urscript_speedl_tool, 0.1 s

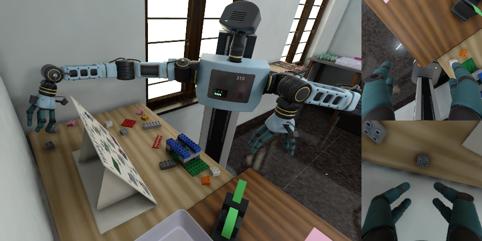R -540 504 693, -26 89 -39, 83 0 -56, 45, tips 19 -30 131, 19 31 131, -19 31 131, -19 -30 131. L 350 433 555, 0 100 1, -100 0 -1, 112, tips 19 66 131, 19 -66 131, -19 -66 131, -19 66 131. Base. Camera 624, 4 53 85, 100 -8 0

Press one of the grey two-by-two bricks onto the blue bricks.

speedl(in_tool([0.064, -0.001, 0.098, 0.19, 0.02, 0.20]), a=5) # right
rq_move(154) # right
set_thumb([0.000, 0.000, 0.000]) # right
set_index([0.000, 0.000, 0.000]) # right
set_middle([0.000, 0.000, 0.000]) # right
set_ring([0.000, 0.000, 0.000]) # right
speedl(in_tool([0.000, 0.000, 0.000, 0.00, 0.00, 0.00]), a=5) # left
rq_move(0) # left
set_thumb([0.000, 0.000, 0.000]) # left
set_index([0.000, 0.000, 0.000]) # left
set_middle([0.000, 0.000, 0.000]) # left
set_ring([0.000, 0.000, 0.000]) # left
set_base([0.000, 0.000, 0.00])
